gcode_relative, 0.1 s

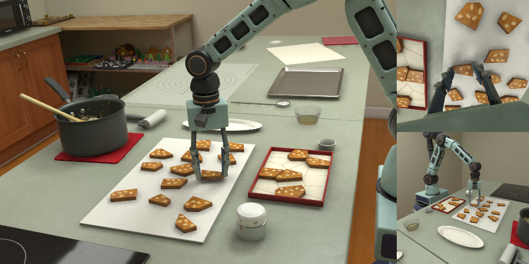R 495 15 41, 0 0 -100, 90 44 0, 55. Base. Camera 130 945 574, 36 -85 -39, -93 -36 -8

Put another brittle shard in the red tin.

G91 G1 X-8.7 Y2.8 Z4.5 A0.0 B0.0 C-1.5 S50.1
